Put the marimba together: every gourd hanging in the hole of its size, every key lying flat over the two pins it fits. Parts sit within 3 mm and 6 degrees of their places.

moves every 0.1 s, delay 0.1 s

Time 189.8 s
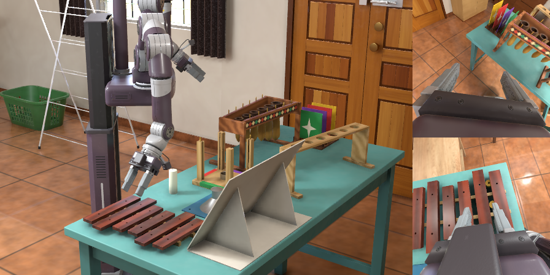C519 R441707725459574447421500561050e462596767 L497665951575565493494496400094e453559954

hold
hold
R497505497
R494511493500500500497
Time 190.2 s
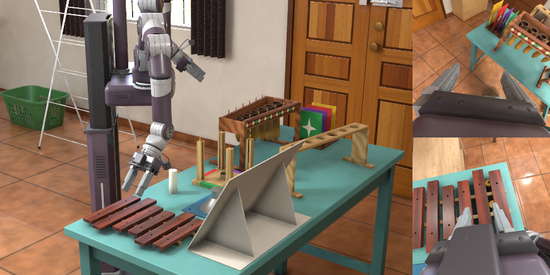C519 R441707725459574447421500561050e462596767 L497665951575565493494496400094e453559954

R491517490
R490520489
R492519491
R495517493
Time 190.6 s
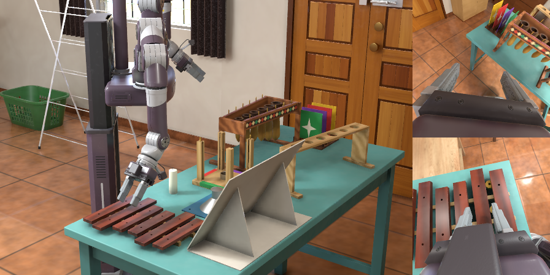C519 R437715721459574447421500561047e459603764 L497665951575565493494496400094e453559954

R496515495
R497512497
R499507499
hold
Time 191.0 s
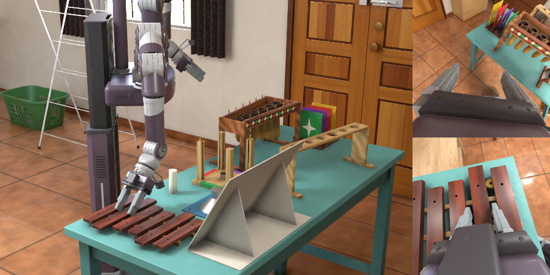C519 R435722718459574447421500561047e457610762 L497665951575565493494496400094e453559954

hold
R500499501499500499483
hold
R500499501500500500500
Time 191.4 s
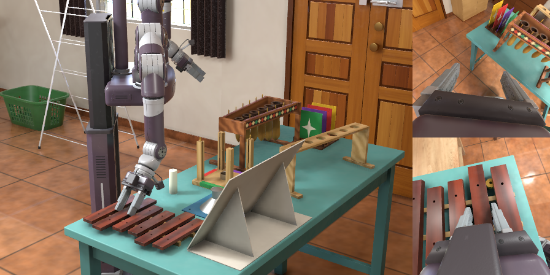C519 R435722719460574447421501561039e457611762 L497665951575565493494496400094e453559954

R500499500
hold
hold
R500488501
